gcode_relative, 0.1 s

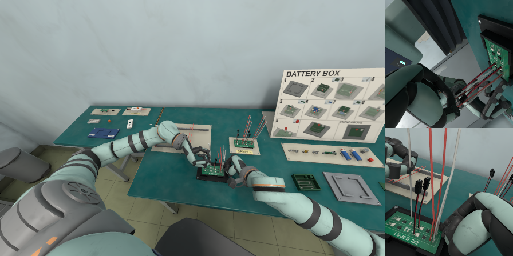R 404 75 25, -10 54 -84, 96 28 7, 0, tips 18 37 68, 14 42 105, 5 37 63. L 381 120 107, 46 -86 -20, 88 48 -1, 0, tips 15 -34 90, 16 -43 91, 6 -37 54. Base. Head 29 39. Camera 163 42 533, 55 37 -75, 47 -88 -9

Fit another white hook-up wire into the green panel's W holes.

T2 G91 G1 X0.1 Y-0.2 Z-0.8 A-0.3 B0.0 C-0.1 S0.0
